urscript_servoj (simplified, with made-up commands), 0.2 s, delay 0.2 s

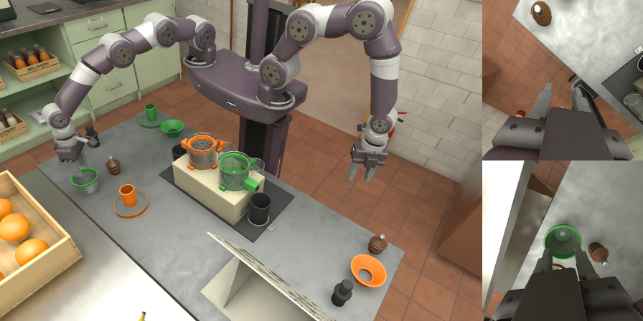R joints 5 74 13 42 1 51 41, 603 -230 116, -1 1 -100, -72 -70 0, 44. L joints 98 23 36 102 1 18 -64, 15 525 198, 0 1 -100, 58 -82 -1, 42. Torso joints 825. Base. Camera 813 687 903, -56 -47 -68, -67 74 4
right: servoj([0.0800, 1.2989, 0.2248, 0.7293, 0.0104, 0.8957, 0.7154])
right: rq_move(135)
left: servoj([1.7117, 0.4057, 0.6201, 1.7859, 0.0154, 0.3216, -1.1133])
left: rq_move(142)
set_torso([0.825])
set_base([0.000, 0.000, 0.0000])

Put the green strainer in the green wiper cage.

right: servoj([0.0794, 1.3192, 0.2222, 0.7175, 0.0105, 0.8900, 0.7159])
